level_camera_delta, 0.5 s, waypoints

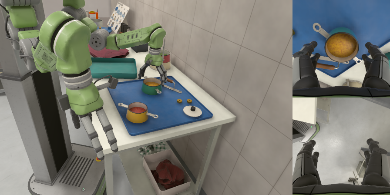R -112 374 397, 14 99 -2, 59 -10 -80, 126, tips 18 -74 147, 18 74 147, -18 74 147, -18 -74 147. L 67 522 1020, 0 100 0, -90 0 44, 123, tips 19 69 147, 18 -69 147, -18 -69 147, -18 69 147. Base. Camera 602, 3 53 84, 100 -6 0

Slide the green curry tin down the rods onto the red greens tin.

R500500500500500500500 L501510505500500500493t500496500i500504500m500504500r500497500 B500500500
